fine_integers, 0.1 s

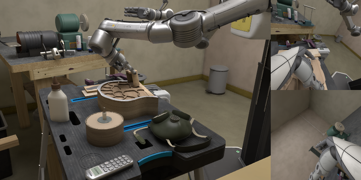R 624 -242 405, 49 87 1, 87 -49 11, 104, tips 9 -10 133, 25 112 135, 7 113 135, -11 113 131. L 641 84 152, -72 -12 -69, -35 91 21, 58, tips 10 0 135, 16 -100 136, 7 -49 67, -11 -46 60. Camera 604 1146 458, 1 -93 -36, -100 -2 0
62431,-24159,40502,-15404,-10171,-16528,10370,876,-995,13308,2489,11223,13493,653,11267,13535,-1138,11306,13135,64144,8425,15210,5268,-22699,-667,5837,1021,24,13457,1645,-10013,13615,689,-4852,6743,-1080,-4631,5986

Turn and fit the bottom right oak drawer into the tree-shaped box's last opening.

62432,-24180,40500,-15408,-10181,-16536,10370,877,-993,13308,2491,11221,13493,655,11266,13535,-1140,11305,13136,63792,8808,14745,5056,-23207,103,4305,926,-1504,13554,1741,-8559,13689,689,-4855,6736,-1078,-4635,5980
